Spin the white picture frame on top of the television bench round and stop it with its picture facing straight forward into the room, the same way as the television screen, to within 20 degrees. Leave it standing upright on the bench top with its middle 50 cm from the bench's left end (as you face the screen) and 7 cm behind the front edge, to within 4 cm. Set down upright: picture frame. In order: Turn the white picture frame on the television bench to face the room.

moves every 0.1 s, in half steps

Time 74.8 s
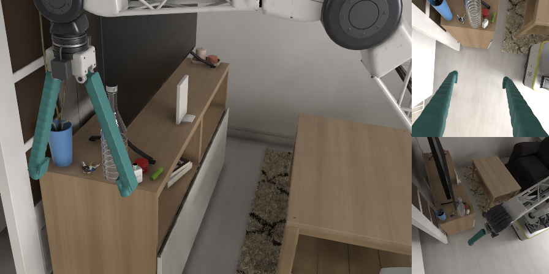C530 R441655457500600500597500476190e570546450

R502500502
R502496500
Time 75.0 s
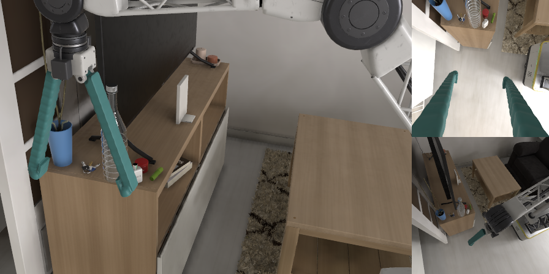C530 R441655457500600500597500476190e570546450

R500482502e495486487
R501466504e493468487
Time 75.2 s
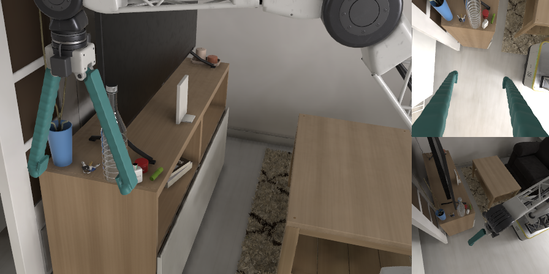C530 R441652457500600500597500476190e570545449

R502452502e495458487
R502448502e495460485
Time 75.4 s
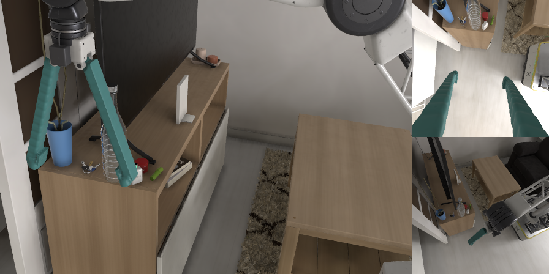C530 R441647457500600500597500476190e570540450

R500452502e495462485
R500456502e493462485
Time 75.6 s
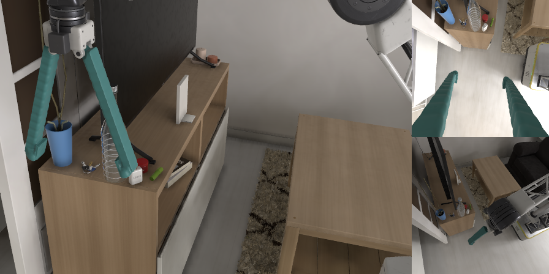C530 R441642457500600500597500476190e570535450

R500464502e493462485
R502470502e493460485
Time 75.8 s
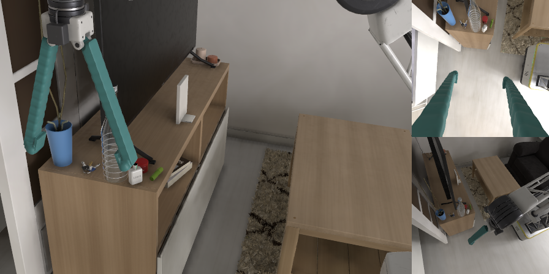C530 R441637457500600500597500476190e570531450

hold
hold
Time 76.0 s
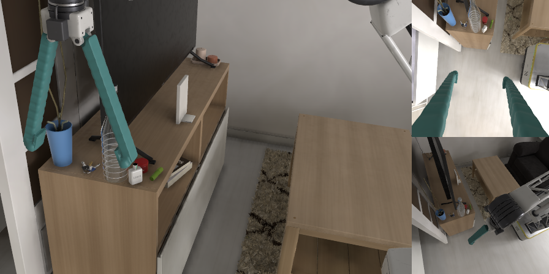C530 R441637457500600500597500476190e570527450

hold
hold
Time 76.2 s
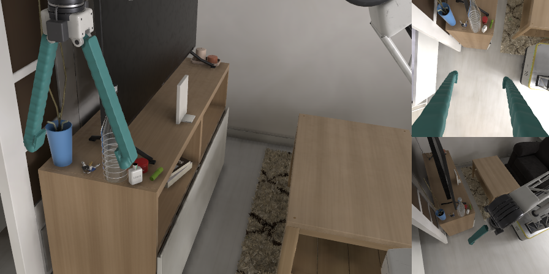C530 R441637457500600500597500476190e570527450

hold
R518500519500500500460
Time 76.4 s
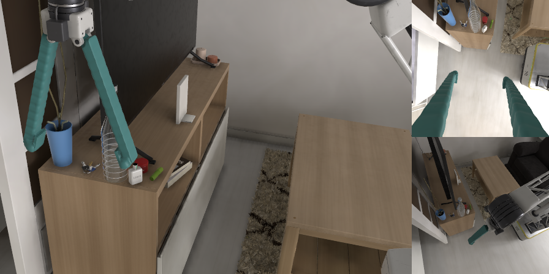C530 R441637457500600500597500476190e570527450

R537500542500500500460
R554498567498500500460
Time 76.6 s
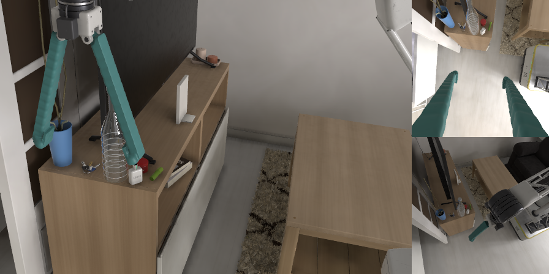C530 R446636462500600500597500476186e573525451

R563502581500500500460
R567502591500500500460
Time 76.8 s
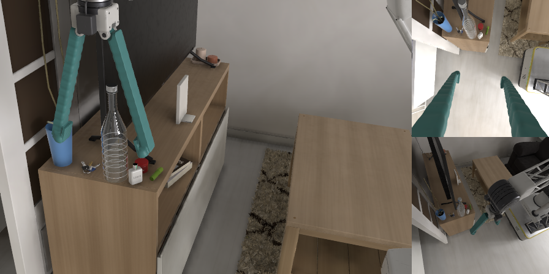C530 R453637472500600500597500476169e579520455

R563502591500500500460
R560504596502500500460
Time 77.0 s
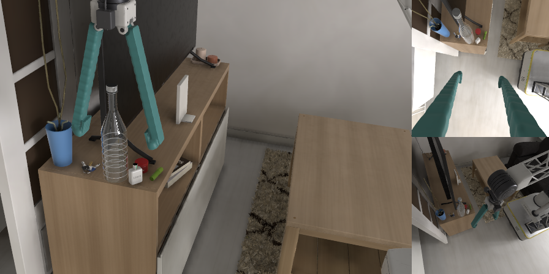C530 R459637481499600499597501476151e585517459

R556504597502500498460
R553502600502500498460
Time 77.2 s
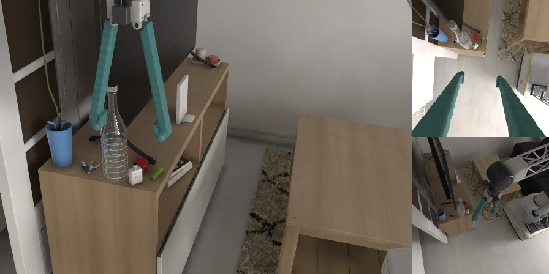C530 R465637492499600499597501476133e589514463

R549508600502500498460
R547506601502500500460
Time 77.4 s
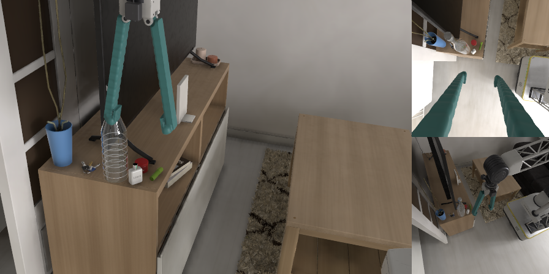C530 R470638502499600499597501476115e592513468

R543506604504500499460
R539508604504500497460
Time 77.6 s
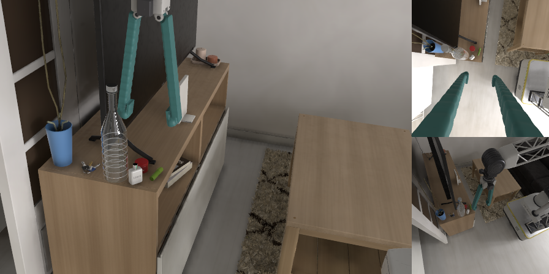C530 R474638513499600499597501476097e595512473

R535508605502500498468
R532510608
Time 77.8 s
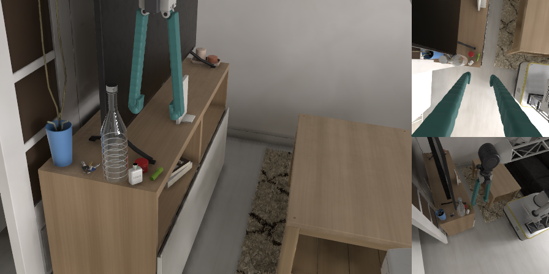C530 R478639524499600498597500476079e595513478

R530510608
R526512607
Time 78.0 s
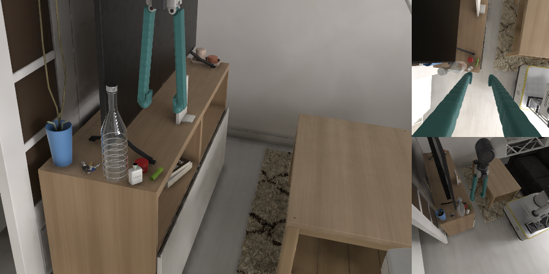C530 R480640535499600498597500476070e596514483

R524512607
R520514608504500499500
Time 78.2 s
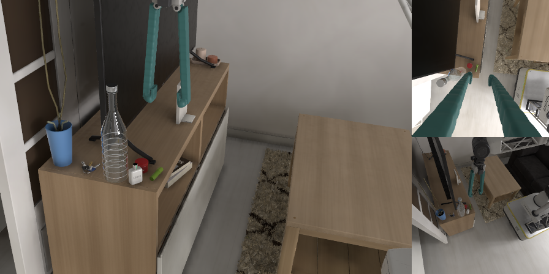C530 R483641547500600498597500476070e595517489

R518514611
R516516611
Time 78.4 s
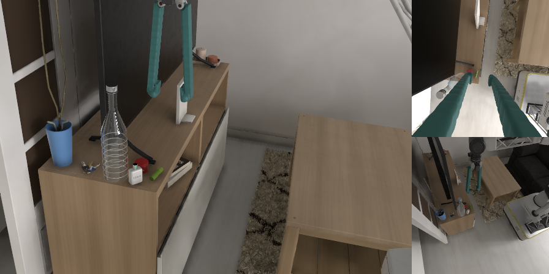C530 R484642558500600499597500476070e595519495

R514518609
R511518608
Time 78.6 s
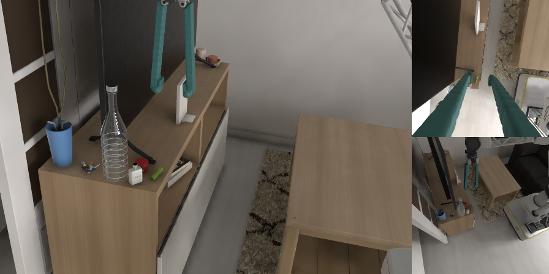C530 R486644570500600499597500476070e593523502

R508518611
R506520611
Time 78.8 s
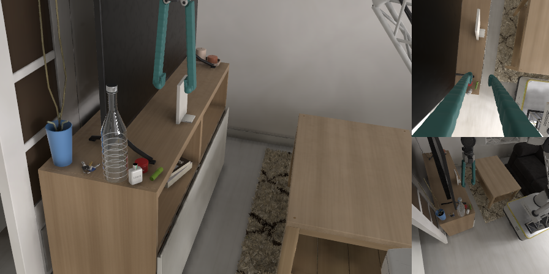C530 R486645581500600499597500476070e591528509

R506522611
R504524609
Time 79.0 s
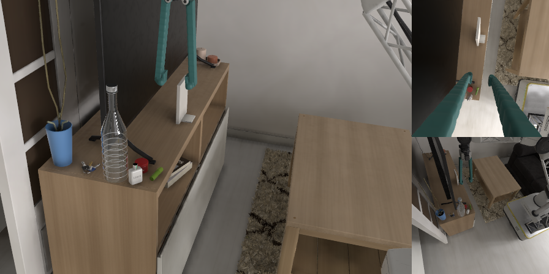C530 R487647593500600499597500476070e589534516

R502524610
R502526610
